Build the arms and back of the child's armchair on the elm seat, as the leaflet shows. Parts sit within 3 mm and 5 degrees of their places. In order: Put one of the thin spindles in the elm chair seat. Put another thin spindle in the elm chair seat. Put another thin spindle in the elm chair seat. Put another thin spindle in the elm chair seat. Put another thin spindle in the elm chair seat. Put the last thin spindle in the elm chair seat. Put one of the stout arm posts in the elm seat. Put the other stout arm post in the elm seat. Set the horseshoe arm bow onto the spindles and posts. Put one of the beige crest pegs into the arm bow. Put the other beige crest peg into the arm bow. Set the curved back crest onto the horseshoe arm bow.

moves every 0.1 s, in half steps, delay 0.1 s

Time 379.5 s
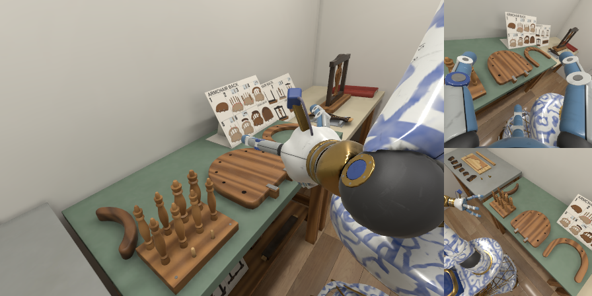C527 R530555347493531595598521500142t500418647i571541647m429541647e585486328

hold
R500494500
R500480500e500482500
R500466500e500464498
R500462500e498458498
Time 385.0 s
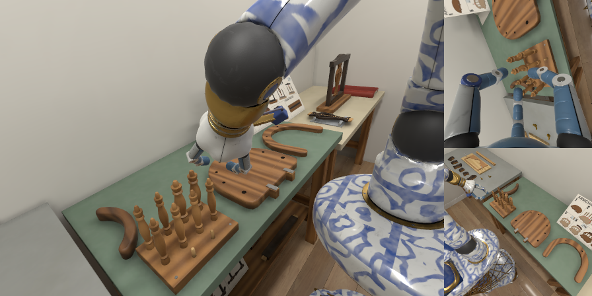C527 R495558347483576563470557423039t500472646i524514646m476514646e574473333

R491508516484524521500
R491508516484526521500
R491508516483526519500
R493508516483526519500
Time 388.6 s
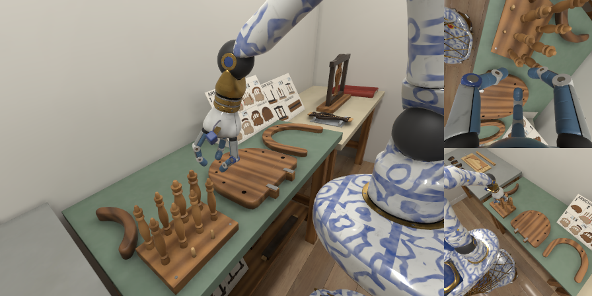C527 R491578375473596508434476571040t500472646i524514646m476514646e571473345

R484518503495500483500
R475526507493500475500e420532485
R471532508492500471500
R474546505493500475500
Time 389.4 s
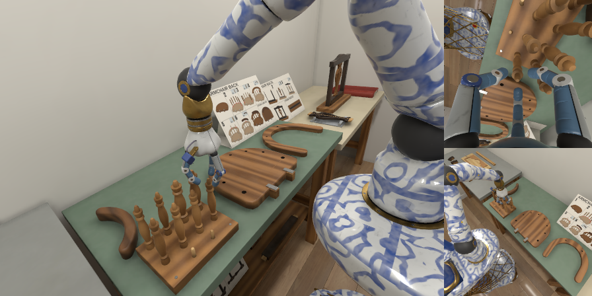C527 R484594377500600501430499572040t500472646i524514646m476514646e543487342

R500524502t500512500i490494500m510494500
R502512500t500512500i490494500m510494500
R502504500t500503500i497498500m503498500
Rt500504498i494497497m506497497
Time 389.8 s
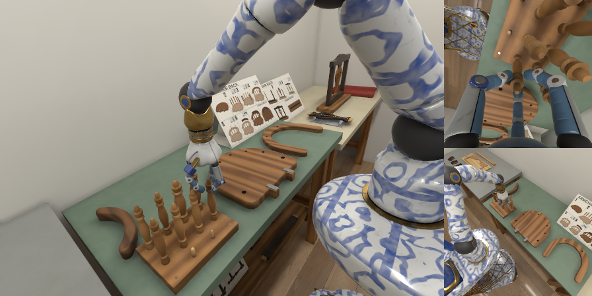C527 R484599377499600501430499572017t500484647i515509647m485509647e542488343

Rt500506497i493496496m507496496
Ri493496497m507496497
Rt500506498i493496497m507496497
Ri492495496m508495496
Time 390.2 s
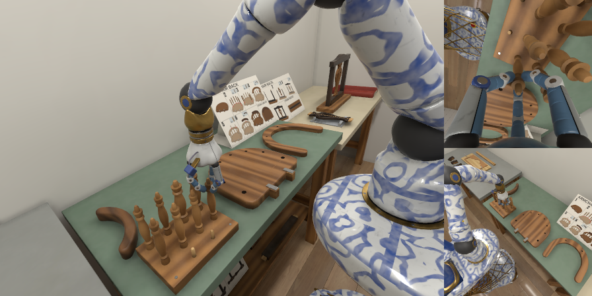C527 R484599377499600501430499572014t500486646i513508645m487508645e542488343

Rt500507497i490495495m509494495
R500496500t500508497i489494495m510494495
R500486500t500509496i488494494m511493494
R500470500
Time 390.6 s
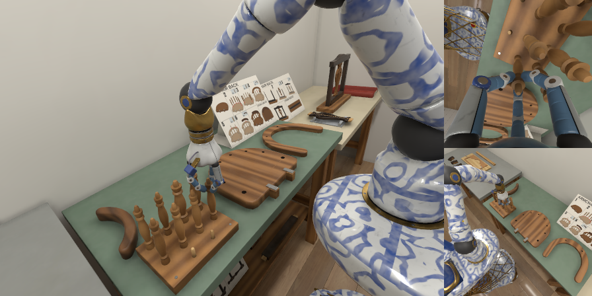C527 R484598377499600501430499572013t500486646i513507646m487508646e542488343

R500452500
R503438504
R514432522
R527434544
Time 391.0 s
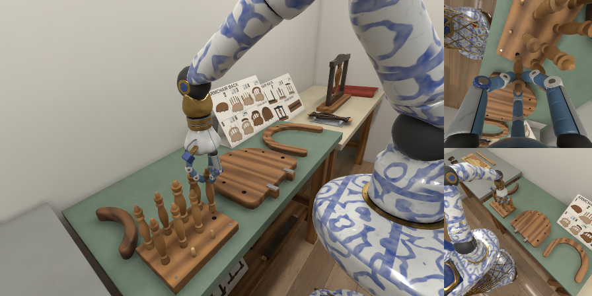C527 R485587378499600501430498572013t500486646i513507646m487507645e549483343

R540460568
R551486584e512494528
R554498591e504498532
R555500593e503500536
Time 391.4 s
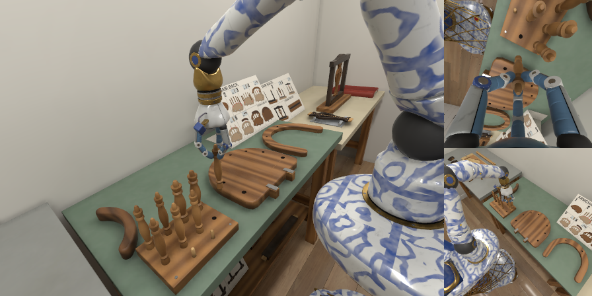C527 R493579391499600501430498572013t500486646i513507646m487507645e553481348

R555500593500500500500e501504538
R557500593e499506539
R556498591500498498500
R554498591
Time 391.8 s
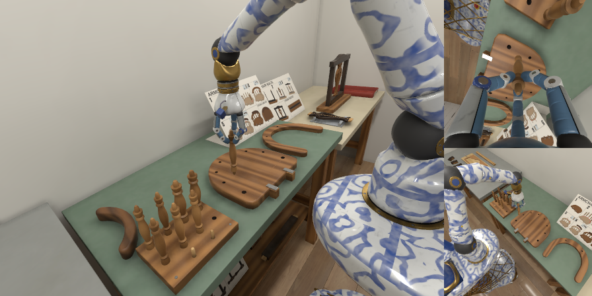C527 R506579415499600500430499571013t500486646i513507646m487507645e553482359

R555500593
R554500591
R554500591
R557500593
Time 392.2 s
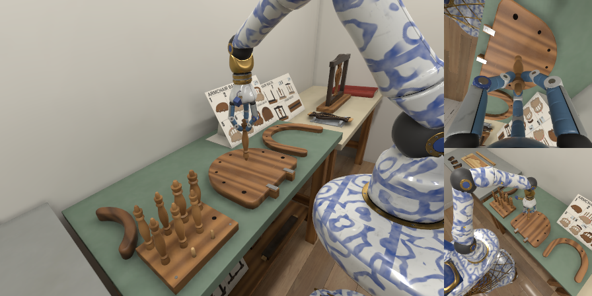C527 R518579436500600500429500571013t500486646i513507646m487507645e552485371

R557500593
R554500591
R551506586e497534560
R547514576
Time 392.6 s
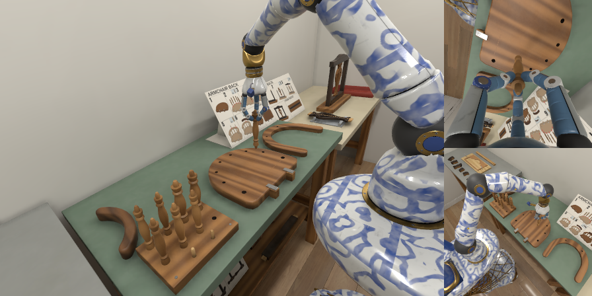C527 R529579454500600500429500571013t500486646i513507646m487507645e552490381

R533516557500498500500
R521514537
R509508517
hold
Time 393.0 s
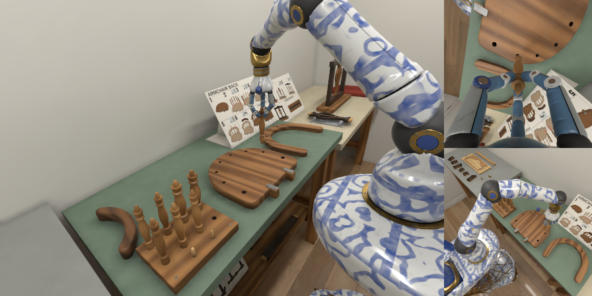C527 R536583468500600499429501570013t500486646i513507646m487507645e553497392

hold
R500498500502500500500
hold
R502506500
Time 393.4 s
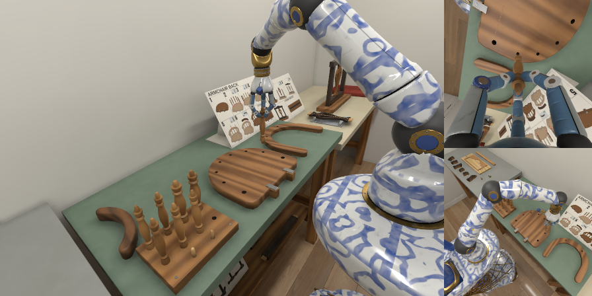C527 R537583468500600500429500570013t500486646i513507646m487507645e553497392

R502522502
R502534502
R502538502498500500500
R502534502
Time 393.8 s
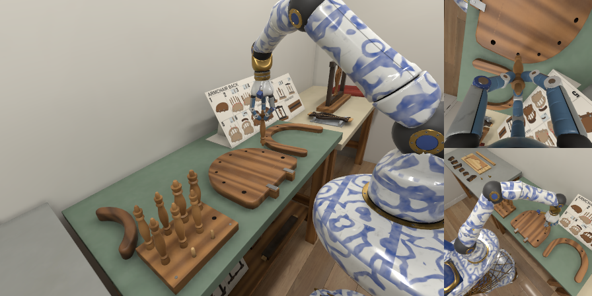C527 R537588468500600500429500570013t500486646i513507646m487507645e552499394

R500528502
R500522500
R500520500
R500520500
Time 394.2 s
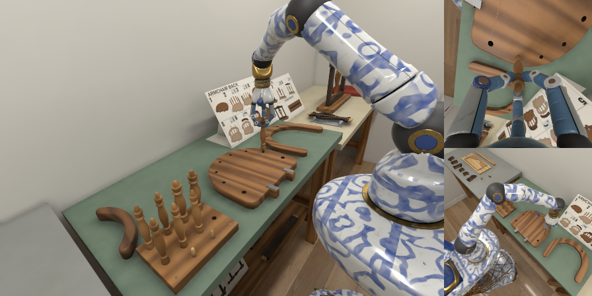C527 R537595469500600499429500570013t500486646i513507646m487507645e551501395

R500520500
R500514500
hold
hold
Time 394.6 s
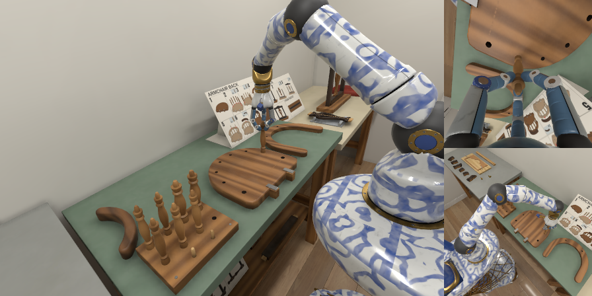C527 R537598469500600499429500570012t500486646i513507646m487507645e551502396

R500502500t500505498i494497497m506497497
Rt500499500i499500500m501500500
Ri501500500m499500500
Rt500498500i501501500m498501500
Rt500498500i502501500m498501500
Rt500497500i502501500m498502500
Rt500492500i507504500m493504500
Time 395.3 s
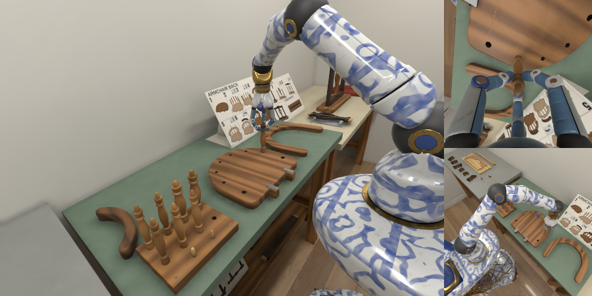C527 R537598469500600499429500570019t500483646i515509646m485509646e551502396

Rt500492500i508505500
Ri505503501m496502501
Rt500498501
R500490500t500496501i503502501m496502501
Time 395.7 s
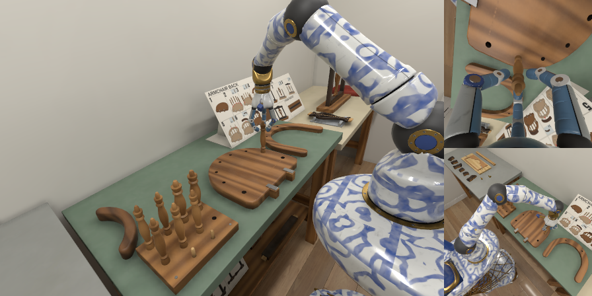C527 R537598469500600499429500570033t500475646i522513647m479512646e551502396

R500472500t500497500
R500450498
R500430498
R491424483507500503500e509460460
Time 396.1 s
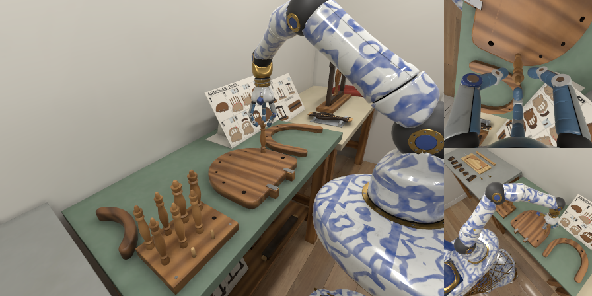C527 R537590469500600500429500570040t500472646i524514647m476514647e552500395

R476432458516500509500e512440426
R461452434523500514500e522428404
R454478419528500517500
R448496412526500519500
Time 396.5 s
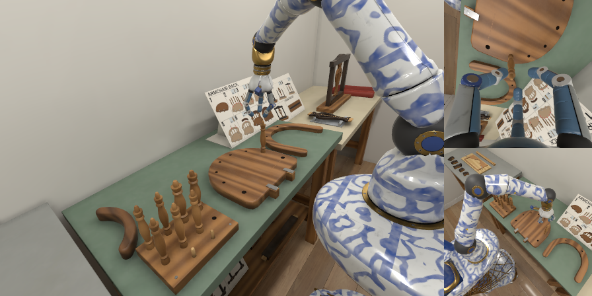C527 R531578458491599514429484569040t500472646i524514647m476514647e556487380

R448502408520500519500
R447500406513500516500
R445500407502498512500
R448500408495498507500
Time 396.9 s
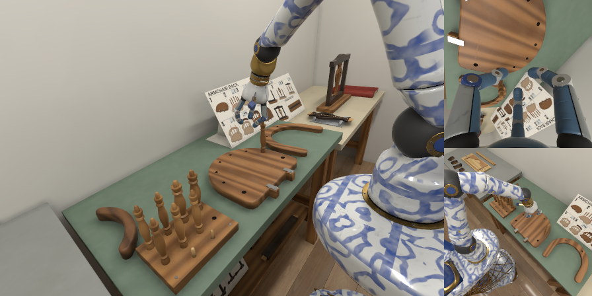C527 R517577435477594527433465565040t500472646i524514647m476514647e567475359

R448500410493498505500
R448500408491498506500
R449500406491498506500
R450500408491498504500
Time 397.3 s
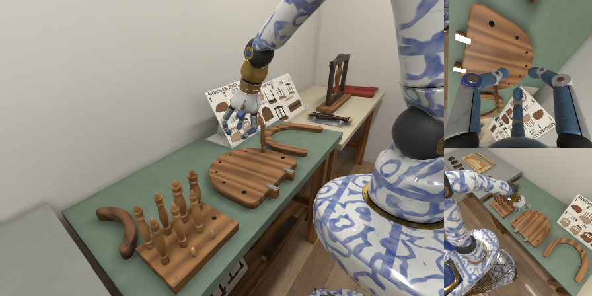C527 R506578414473594522434466566040t500472646i524514647m476514647e571473353

R450498408491498504500
R451500406491498506500
R453500405491498506500e501500475
R453498405491496504500
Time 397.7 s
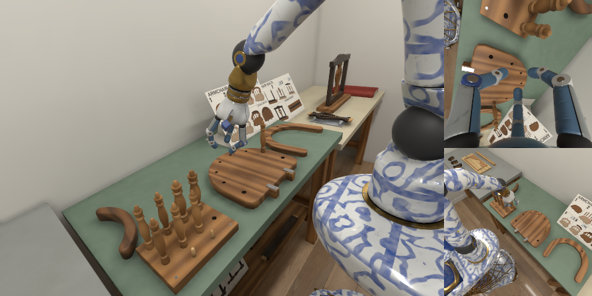C527 R495578393470594515434468568040t500472646i524514647m476514647e572473348

R453498405491496504500
R456500409491498504500
R459500414491498504500
R466500427493498503500
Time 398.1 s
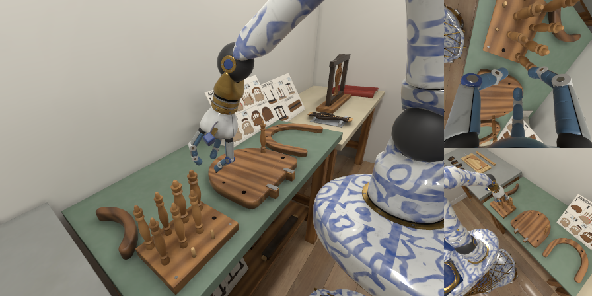C527 R486578374467594510434470569040t500472646i524514647m476514647e570473344

R478500451494498503500
R488498472
hold
R500500498498500500500
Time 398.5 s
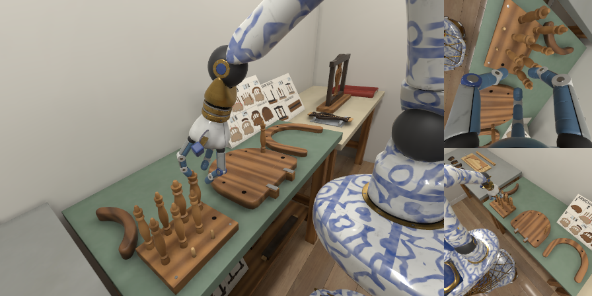C527 R482578364466594506433471569040t500472646i524514647m476514647e569474342

hold
hold
R490506502498500490500
R480514504496500478500
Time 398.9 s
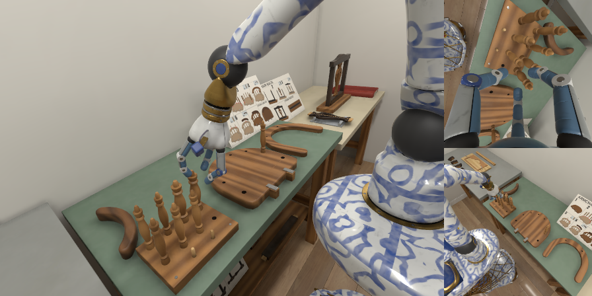C527 R482578364469595505433474569040t500472646i524514647m476514647e567475341

R473524505494500471500
R469530508494500467500
R471540508494500469500
R474550505495500473500
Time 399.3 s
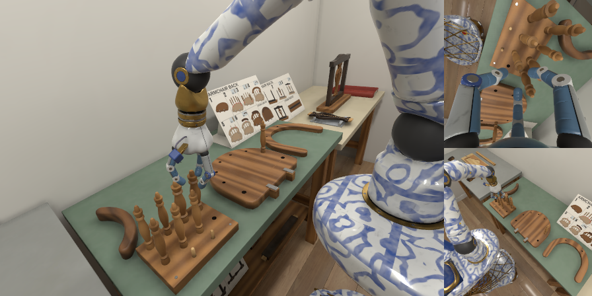C527 R477584365490599502429491570040t500472646i524514647m476514647e553481339

R484554503497500484500e440546495
R494556501t500502501i497498500m503498500
R502544502t500508501i492495500m508496500
R502528502t500512500i489493500m511494500
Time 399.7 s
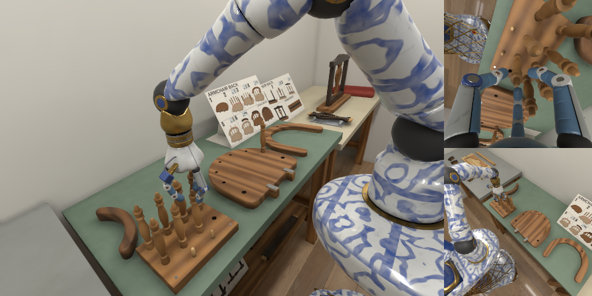C527 R474597366500600500429500570034t500475647i522513647m478512647e538492339

R500514500t500513499i489493499m511494499
R500504500t500504498i495497498m505497498
Rt500506497i492496496m508495496
hold
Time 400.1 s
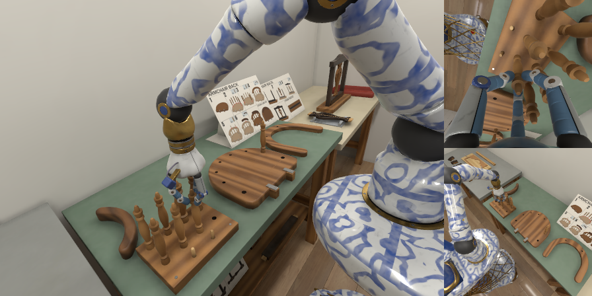C527 R474599366500600500429500570016t500484646i514508647m486508646e538492339

Rt500506498i493496497
Rt500507498i492496496m508495496
Rt500507497i491495495m509495495
Rt500508497i490494495m510494495
